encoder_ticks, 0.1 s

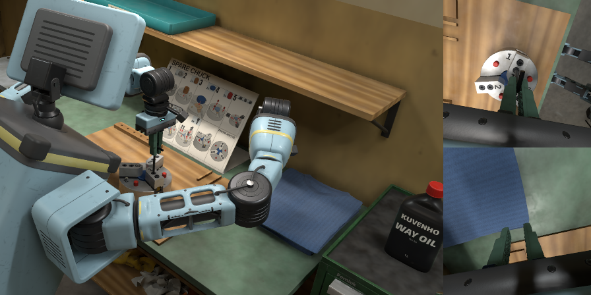R joints 131 42 -83 73 -87 106 -58, 600 -322 162, 0 -1 -100, -100 0 0, 22. L joints 141 6 -85 91 111 -94 -2, 425 -56 190, 0 -3 -100, -100 -1 0, 6. Torso joints 355. Base. Camera -377 -901 893, 69 52 -50, 65 -75 11
3537,2527,1105,2884,1061,3251,1388,22,3655,2111,1080,3085,3309,976,2025,6,355,0,0,2048

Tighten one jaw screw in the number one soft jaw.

3537,2527,1105,2884,1061,3251,1388,22,3691,2111,1039,3087,3334,1010,2351,0,355,0,0,2048
